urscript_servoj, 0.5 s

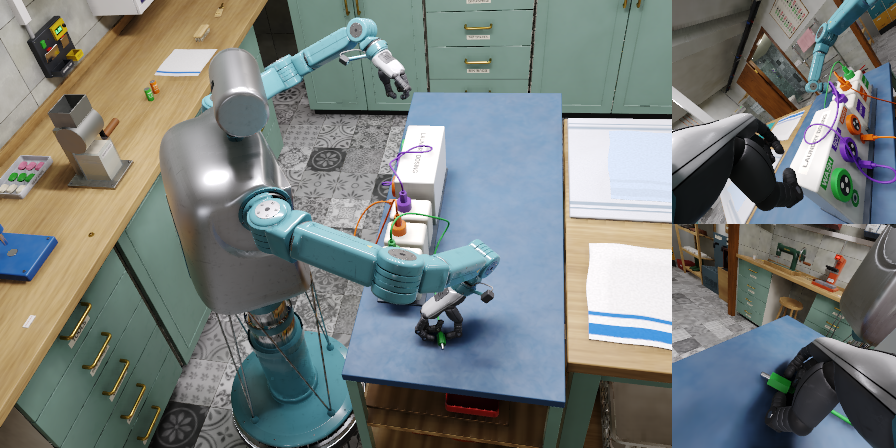R joints 98 58 -123 84 107 -98 -129, 340 -456 876, -14 -36 -92, -93 36 0, 14, tips 17 27 106, 18 67 108, 6 43 74. L joints 79 42 -48 86 107 -72 -37, 544 142 1131, 9 -33 -94, -24 91 -34, 14, tips 17 -27 107, 17 -68 107, 6 -44 74. Torso joints 313. Base. Camera -39 -1258 2158, 17 70 -69, 92 -36 -15
servoj([1.7041, 1.0156, -2.1512, 1.4710, 1.8647, -1.7152, -2.2527]) # right
rq_move(218) # right
set_thumb([0.017, 0.027, 0.106]) # right
set_index([0.018, 0.067, 0.108]) # right
set_middle([0.006, 0.043, 0.074]) # right
servoj([1.3739, 0.7299, -0.8312, 1.5069, 1.8724, -1.2594, -0.6419]) # left
rq_move(217) # left
set_thumb([0.017, -0.027, 0.107]) # left
set_index([0.017, -0.068, 0.107]) # left
set_middle([0.006, -0.044, 0.074]) # left
set_torso([0.313])
set_base([0.000, 0.000, 0.0000])

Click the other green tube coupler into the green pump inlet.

servoj([1.7039, 1.0154, -2.1514, 1.4699, 1.8650, -1.7155, -2.2534]) # right
rq_move(241) # right
set_thumb([0.017, 0.030, 0.106]) # right
set_index([0.018, 0.060, 0.108]) # right
set_middle([0.006, 0.044, 0.073]) # right
